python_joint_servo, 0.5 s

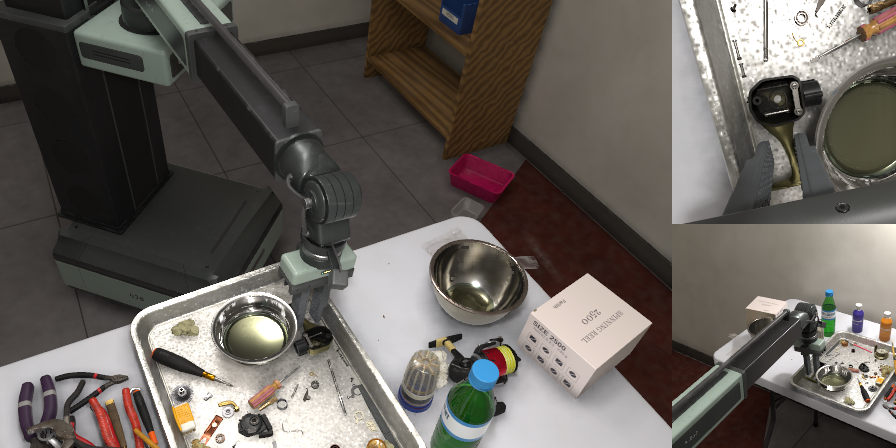R joints 42 312 -7 -90 0, 651 -577 18, -8 -10 -99, -66 -74 13, 23. Torso joints 512. Camera 837 -1148 828, -18 69 -70, 95 31 6
arm.servo_j([0.726, 0.312, -0.128, -1.569, 0.005])
arm.gripper.move(0.023)
torso.move(0.512)

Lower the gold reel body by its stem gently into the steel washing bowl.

arm.servo_j([0.725, 0.312, -0.128, -1.570, 0.005])
arm.gripper.move(0.000)
